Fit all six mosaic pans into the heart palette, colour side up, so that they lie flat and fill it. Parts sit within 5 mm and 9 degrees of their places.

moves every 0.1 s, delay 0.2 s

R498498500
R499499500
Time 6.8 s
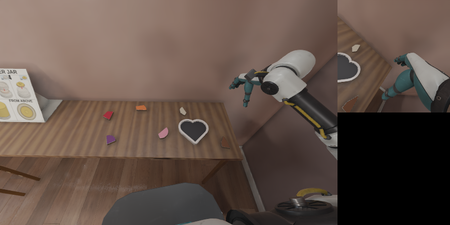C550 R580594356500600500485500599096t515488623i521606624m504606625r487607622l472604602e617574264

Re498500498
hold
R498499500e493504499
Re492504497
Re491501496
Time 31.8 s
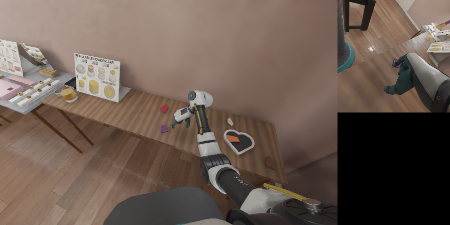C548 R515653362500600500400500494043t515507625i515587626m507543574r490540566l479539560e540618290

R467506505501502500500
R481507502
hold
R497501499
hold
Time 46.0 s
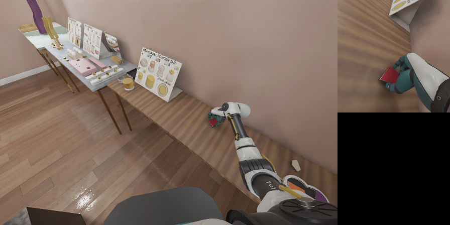C548 R576666380500600500448500586032t515515624i515580626m506543574r490540566l479539560e575615283

Rt500504500
Rt500502499i500496499
R499497499t500505499i500493499m500500497r500500497l500500498
R499492499i501493499
R500485498500501500500t500506499m500500497l500500497
R502477496500507500500m500500497r500500497
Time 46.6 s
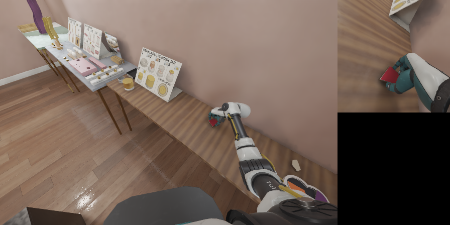C548 R576666380500600500448500586028t515517624i515575625m506543572r490540564l479539559e575615283

R504473493500516500500m500500497l500500498
R507476489500526500500t500506500m500500497r500500497l500501498
R510484486500532500500
R511491485500536500500
R511494485500537500500m500501499r499501499l500501499
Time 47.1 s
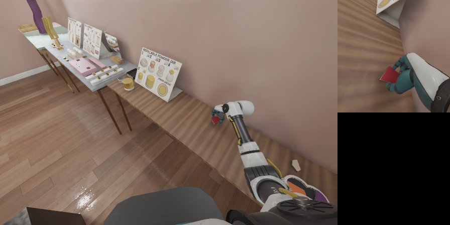C548 R578656377500600500471500596027t515517624i515575625m506543568r491540560l479540555e578616277

R511496485500537500500
R511497485499536500500
R512498485498536501500
R512498485498537502500
R512499485497537502500
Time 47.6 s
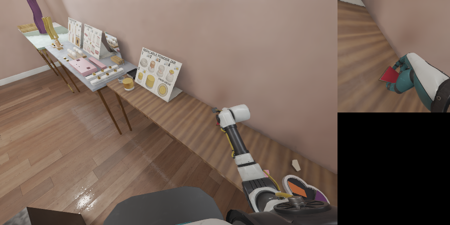C548 R584654370499600500532500595028t515517624i515575625m506544567r490541559l478541554e575621268

R512500486497536503500
R511501487496533502500
R509502489497529501500
R505503492497521500500
R503503495498513500500
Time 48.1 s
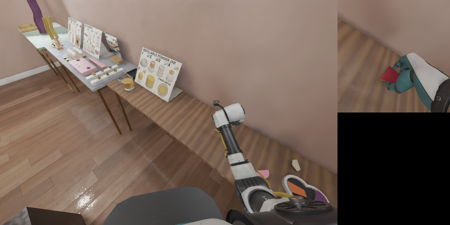C548 R590655364494600498580506560028t515517624i515575625m506544567r490541559l478541554e570623270

R500501497499506500500t501506499i500494499
hold
R499498499
hold
hold
